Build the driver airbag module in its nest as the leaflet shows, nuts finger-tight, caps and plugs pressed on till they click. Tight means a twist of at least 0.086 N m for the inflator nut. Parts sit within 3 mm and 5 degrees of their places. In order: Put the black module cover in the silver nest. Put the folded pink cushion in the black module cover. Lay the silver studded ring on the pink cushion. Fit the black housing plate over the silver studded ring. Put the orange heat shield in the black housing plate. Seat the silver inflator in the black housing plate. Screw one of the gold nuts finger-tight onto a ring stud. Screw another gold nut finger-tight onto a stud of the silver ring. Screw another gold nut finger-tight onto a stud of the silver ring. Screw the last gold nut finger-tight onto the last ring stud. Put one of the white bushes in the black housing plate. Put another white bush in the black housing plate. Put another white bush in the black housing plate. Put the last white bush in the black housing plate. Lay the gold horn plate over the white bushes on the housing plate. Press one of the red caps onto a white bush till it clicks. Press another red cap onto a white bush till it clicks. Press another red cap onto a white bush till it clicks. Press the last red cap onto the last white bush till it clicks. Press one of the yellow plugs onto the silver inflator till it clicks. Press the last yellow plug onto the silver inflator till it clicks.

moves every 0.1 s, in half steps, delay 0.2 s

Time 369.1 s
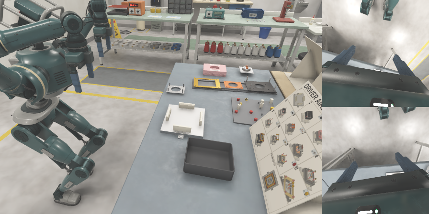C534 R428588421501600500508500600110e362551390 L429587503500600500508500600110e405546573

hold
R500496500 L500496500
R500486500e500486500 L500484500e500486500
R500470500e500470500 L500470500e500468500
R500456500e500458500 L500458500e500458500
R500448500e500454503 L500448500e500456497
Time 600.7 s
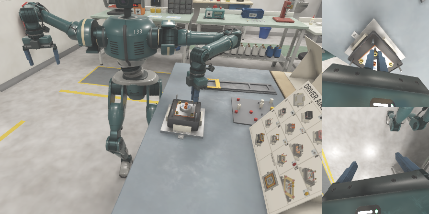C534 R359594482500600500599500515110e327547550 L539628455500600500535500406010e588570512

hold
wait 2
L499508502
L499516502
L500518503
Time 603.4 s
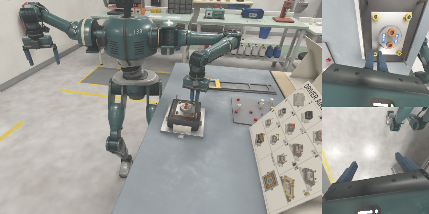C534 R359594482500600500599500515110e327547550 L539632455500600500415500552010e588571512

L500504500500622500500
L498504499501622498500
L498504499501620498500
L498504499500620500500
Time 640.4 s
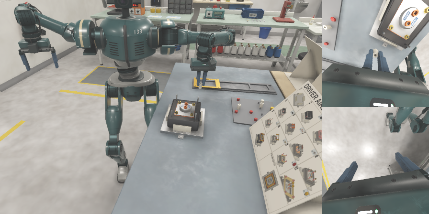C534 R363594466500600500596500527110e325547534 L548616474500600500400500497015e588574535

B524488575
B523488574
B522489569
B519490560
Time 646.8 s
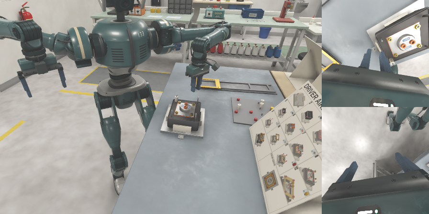C534 R393594417500600500578500562110e332547460 L541621469499600500420499440025e581566536

L633516520500444500500
L630516520500444500500
L631516518498444499500
L631516518500446497500
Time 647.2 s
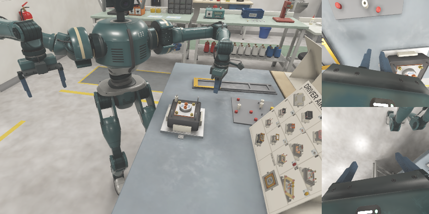C534 R393594417500600500578500562110e332547460 L572625474499600500453500412025e579569549

L629516517501446498500
L631516516500446500500
L631516516500446500500
L625516517500448500500e505494457
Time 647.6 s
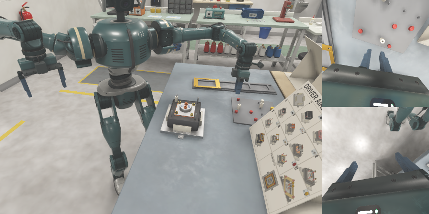C534 R393594417500600500578500562110e332547460 L599629478499600500492500400025e579571550

L615516514500450497500
L594516509500460497500
L570520505500470497500
L540526501500484497500
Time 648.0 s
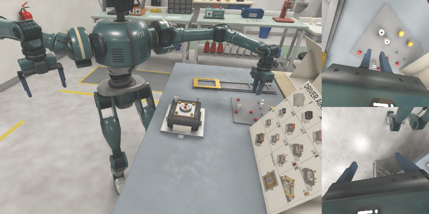C534 R393594417500600500578500562110e332547460 L622632482499600500525500403025e580571542

L517526497500494500500
L503518495
hold
hold
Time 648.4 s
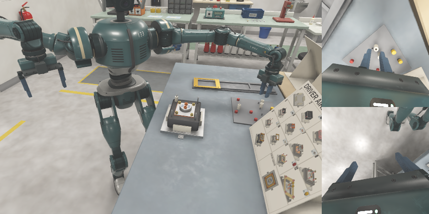C534 R393594417500600500578500562110e332547460 L635637484499600500543500410025e581572534

hold
hold
L500510500
L502520501
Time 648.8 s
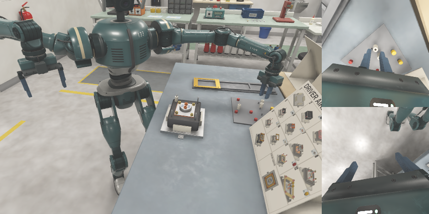C534 R393594417500600500578500562110e332547460 L635638483499600500543500410025e581573534

L502530501
L501532498
L500526497
L498518499
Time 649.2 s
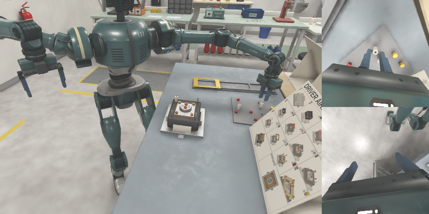C534 R393594417500600500578500562110e332547460 L635642483499600500543500410025e581574533

L500510500
hold
hold
hold
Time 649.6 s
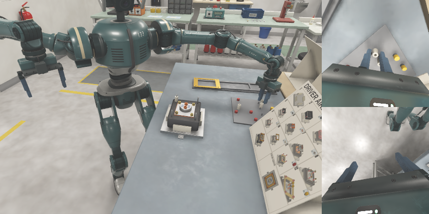C534 R393594417500600500578500562110e332547460 L635646483499600500543500410025e581575533

hold
L500500500500500500475
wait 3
L500500500
hold
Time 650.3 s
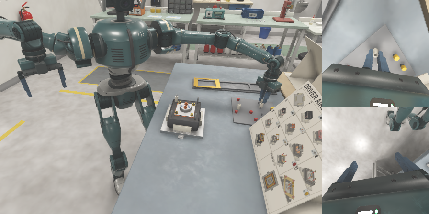C534 R393594417500600500578500562110e332547460 L635645483499600500543500410014e581576533

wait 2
L500482500
L497462500
L490442498
L479434492
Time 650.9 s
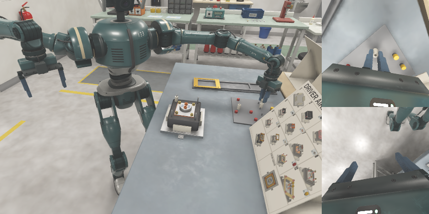C534 R393594417500600500578500562110e332547460 L635643483500600500543500410014e581575533

L457444482501502498500
L432462472
L407476462500502500500
L392480456499504502500e497488522
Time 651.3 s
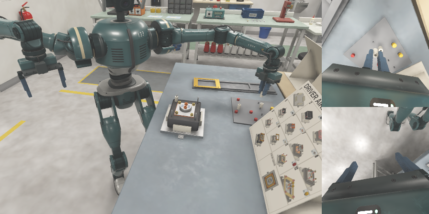C534 R393594417500600500578500562110e332547460 L629631480501600500542500409014e581571537

L384480453
L382480452502504501500
L381480451502504501500
L382482452
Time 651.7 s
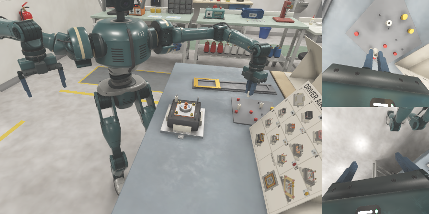C534 R393594417500600500578500562110e332546460 L606627471501600500540499408014e580569542

L382480452499504502500
L381480451e500482454
L381480451500504503500e499480446
L382480452500504503500e496480436
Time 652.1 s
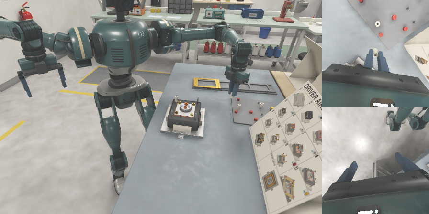C534 R393594417500600500578500562110e332547460 L582623461501600500537499407014e581568538

L380482452499504502500e492480428
L382480452500504500500
L381480451500504500500
L382480452499504502500
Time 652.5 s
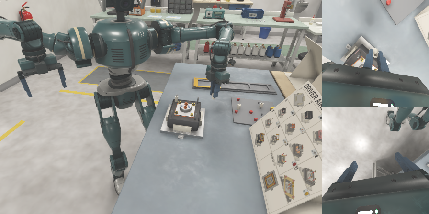C534 R393594417500600500578500562110e332547460 L557619451500600500535500406014e580563525

L381482453499504502500
L384480453500504503500
L394482455e455476415
L403486461499504502500
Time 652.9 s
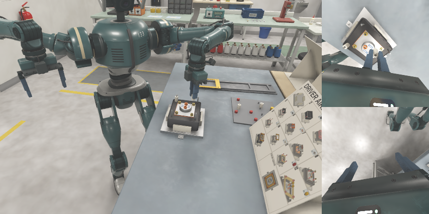C534 R393594417500600500578500562110e332547460 L532615441501600500533500405014e575559506

L423504471
L446522477
L470532487
L489530495
